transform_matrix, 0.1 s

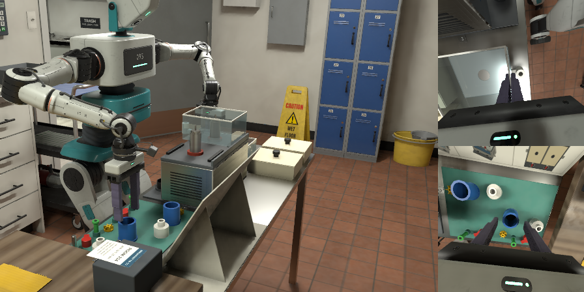R 382 -468 94, 0 0 -100, -2 -100 0, 73. L 315 303 63, 0 0 -100, -100 2 0, 3. Base. Camera 1041 -1440 687, -34 88 -32, 93 37 3
right matrix: 1.000 -0.017 0.001 0.382 -0.017 -1.000 -0.004 -0.468 0.001 0.004 -1.000 0.094; gripper: 0.073
left matrix: -0.016 -1.000 -0.004 0.315 -1.000 0.016 -0.002 0.303 0.002 0.004 -1.000 0.063; gripper: 0.003
base: 0.000 0.000 0.000

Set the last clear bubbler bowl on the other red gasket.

right matrix: 1.000 -0.017 0.002 0.382 -0.017 -1.000 -0.004 -0.468 0.002 0.004 -1.000 0.094
left matrix: -0.016 -1.000 0.002 0.316 -1.000 0.016 -0.002 0.303 0.002 -0.002 -1.000 0.095; gripper: 0.000
